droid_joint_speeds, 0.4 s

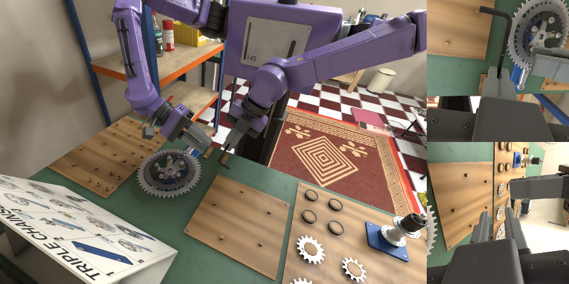R joints 119 37 29 104 36 -47 147, 465 -79 175, -8 88 -47, -22 45 87, 22. L joints 120 25 55 117 -69 -47 100, 430 -18 178, 16 -31 -94, 4 -95 32, 5. Torso joints 818. Base. Camera 840 99 546, -70 -28 -65, -43 90 8

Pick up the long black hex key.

[-0.10, 0.04, 0.10, 0.00, 0.12, -0.02, -0.06, 0.77, 0.00, 0.00, 0.00, 0.00, 0.00, 0.00, 0.00, 1.00, 0.000, 0.000, 0.000, 0.000]
